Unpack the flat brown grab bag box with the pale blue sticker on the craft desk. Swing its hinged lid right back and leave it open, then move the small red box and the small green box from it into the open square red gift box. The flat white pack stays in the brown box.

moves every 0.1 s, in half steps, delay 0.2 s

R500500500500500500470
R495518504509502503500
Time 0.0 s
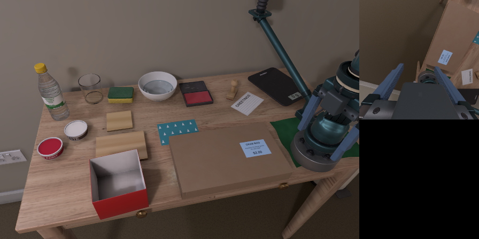C545 R576604337500600500455500589080

R484544509523506507500
R474568512535508512500
R469580516543510516500
R469582516543510518500
R469582516543510518500
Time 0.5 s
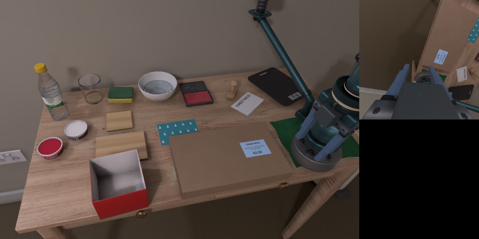C545 R573612339496599513458486590050

R471580515543510516500
R471580515543512516500
R471578515543512516500
R471578513543512516500
R473578513543510516500
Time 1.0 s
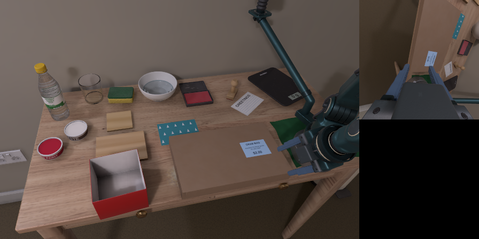C545 R567629342487588545469453583050

R473578513545510515500
R474578512545510515500
R474576512543510516500
R480560508533508513500
R487536506519504509500
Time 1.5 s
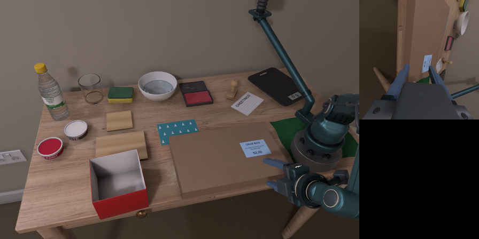C545 R561646345483567572482426565050

hold
hold
hold
R500504500
R499524504
R497544511
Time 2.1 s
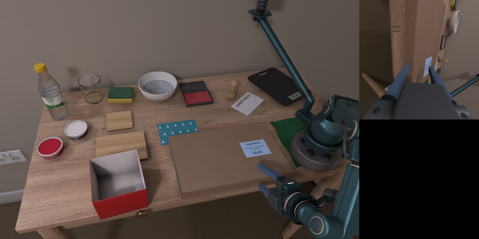C545 R559652346482557580488418556050

R494548521
R494540527
R492524530
R493510525
R495496516
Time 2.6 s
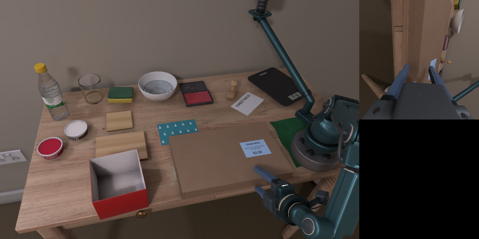C545 R558659348482557580488418556050

R498484507
R501468502497500499500
R500452500
R501434502495500497500
R498420507491500499500
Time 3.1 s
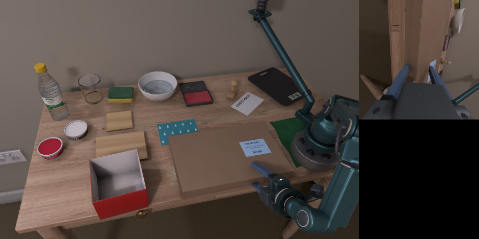C545 R558658352482558580487418556050

R497404516487500498500
R494394527484500497500
R490386543482500495500
R488386554477500495500
R485392567473500494500
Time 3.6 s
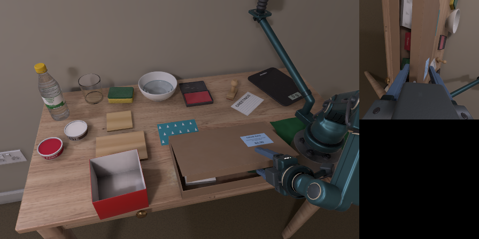C545 R557641354483564575486423563050

R483400579468500493500
R480414590464500492500
R479426599462500493500
R475444608458500492500
R473460615458498492500
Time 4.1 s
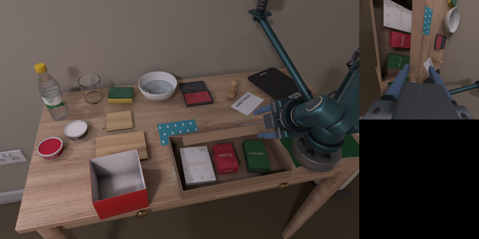C545 R554619368487580559482439578050

R472476620456498495500
R471490622456498495500
R471506622456498495500
R469522621457498497500
R470538618461500497500
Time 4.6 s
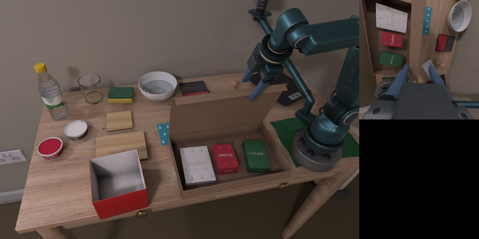C545 R549610391491595530479469593050

R470552618466500498500
R471566616475500500500
R473574613482500503500
R474582605489500504500
R477586593493500504500
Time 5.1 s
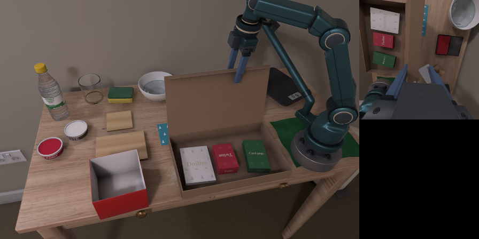C545 R543618416494600503478496597050

R480584577492500502500
R484576564490500501500
R488564550490500501500
R493550538
R494530533503500501500
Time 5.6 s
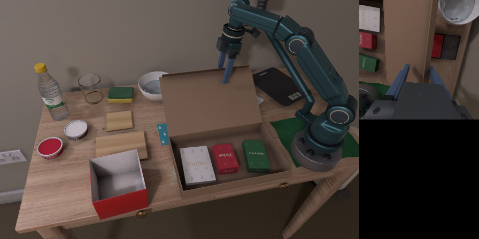C545 R539634435492599494478504597050

R493510532509502503500
R491492526518502503500
R495482518520502504500
R496476508523500505500
R501474502523500505500
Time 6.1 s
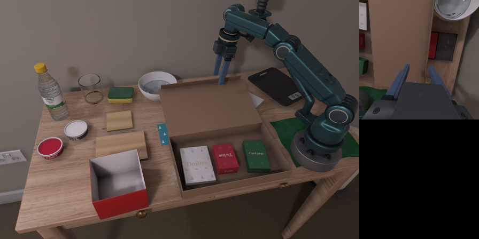C545 R537640442490599496478502598050

hold
R501490497509500501500
hold
hold
hold
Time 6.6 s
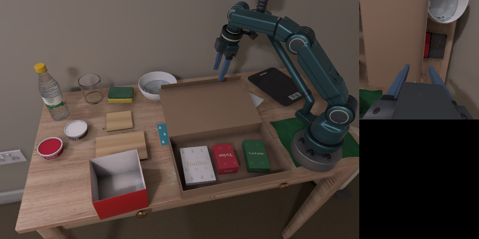C545 R537636443487599509478488597050

hold
R484496467497498505500
R465492434495498512500
R447490399493496517500
R438490383490496520500
R435494374490496522500
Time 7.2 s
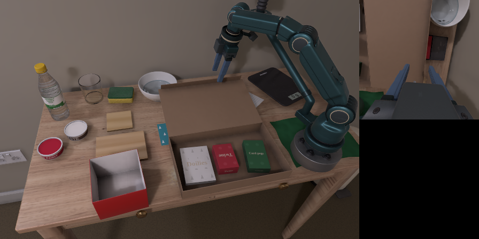C545 R535635439485598509478488597050

R435496372488496523500
R435498372488496523500
R435498372488496523500
R435500372488496523500
R434500370488494523500
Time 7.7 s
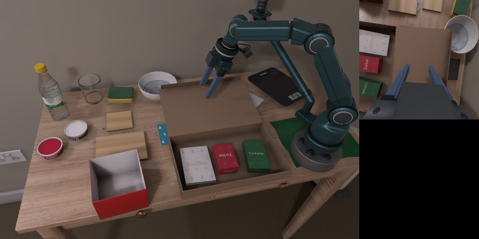C545 R521634413470595502477491597050

R434500370488494523500
R435500372490494522500
R435500372490496522500
R435500372488496523500
R433500372488496523500
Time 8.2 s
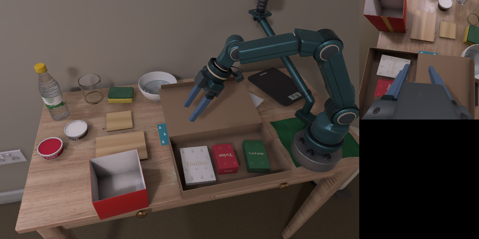C545 R508634386455589494475494597050

R433500372488496523500
R433500372490494522500
R434500370489494524500
R435506372489494524500
R435512374488496523500
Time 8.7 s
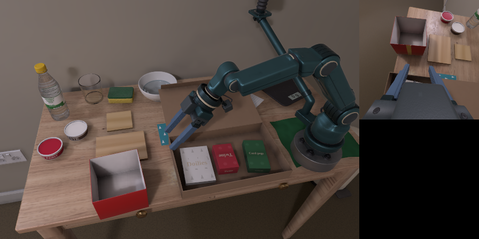C545 R494634359442581486473497596050

R438522383490496522500
R447526399491496519500
R465520434
R481510466
hold
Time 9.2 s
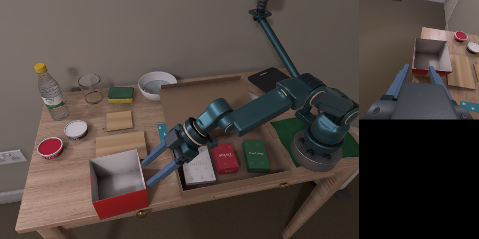C545 R481637334431569479470500595050

hold
hold
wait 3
R499502503
hold
R498500501
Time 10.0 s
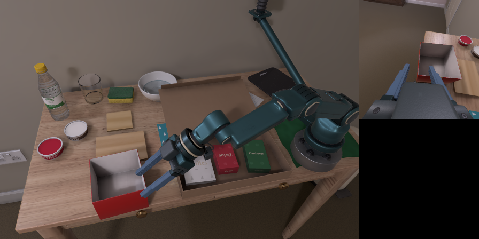C545 R479638329429567477469500595050

hold
hold
R500500500
R497504499500500500466
R488522495
R479542492500502500500
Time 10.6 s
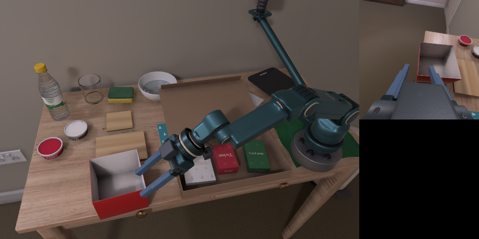C545 R479638329430567477469500595050

R474554489
R474550491
R481534493
hold
hold
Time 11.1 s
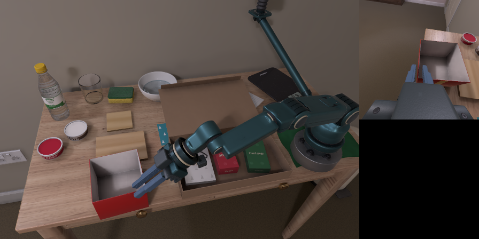C545 R475646328429567478470500595016

hold
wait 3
R502500499
R501500497
hold
hold
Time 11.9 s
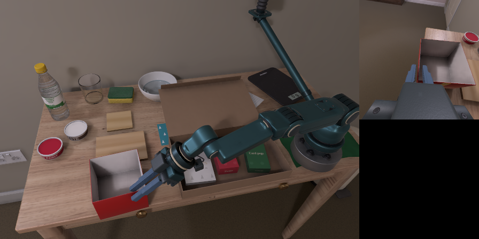C545 R473648328429567478470500595016

R500500500
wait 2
R500500500498500501497
hold
R500500500500500500497
hold
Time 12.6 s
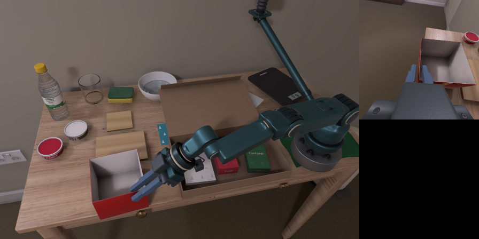C545 R474648327429567478470500595013

R500500500500500500497
hold
R500500500500500500497
hold
R503500501
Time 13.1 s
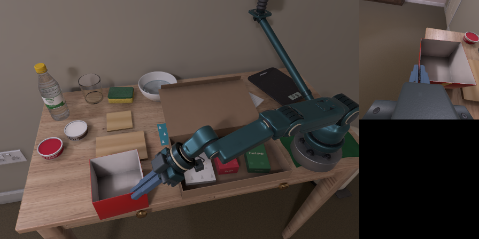C545 R474648327429567477470500595004

R516500503501500497500
R532500509502498493500
R550500514503498489508
R564502518504496486500
R574504521505496484500
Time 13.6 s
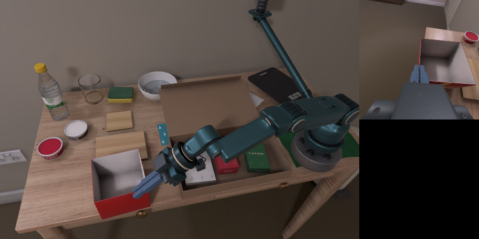C545 R475648328430568478470500595002

R576504522507496481500
R569506520507498483508
R557506516506498486500
R537504510
hold
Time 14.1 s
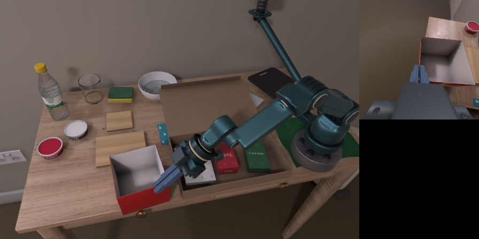C545 R489647332437575478467500595003

R507502502501500496500
hold
hold
hold
hold
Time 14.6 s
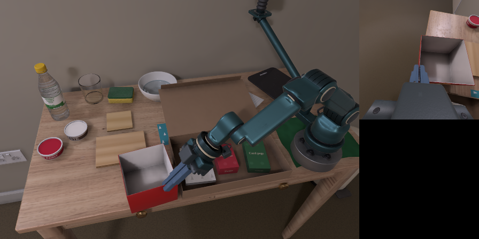C545 R494648333440577479467500594003

R500500500500500500540
R500500500500500500540
R500500500500500500540
R500500500500500500524
hold
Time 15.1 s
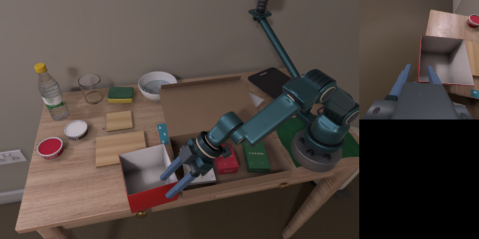C545 R494648333440578479467500594042

hold
R503486503503498495500
R506462506506496486500
R519446513507486483500
R532452521504472486500
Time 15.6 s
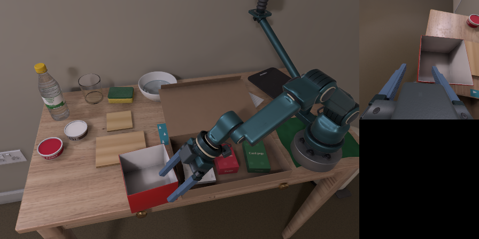C545 R494647333442579479467500594066

R542470529502460493500
R549484535499456498500
R552496538500454500500
R554500540500454500500
R554504540502452499500
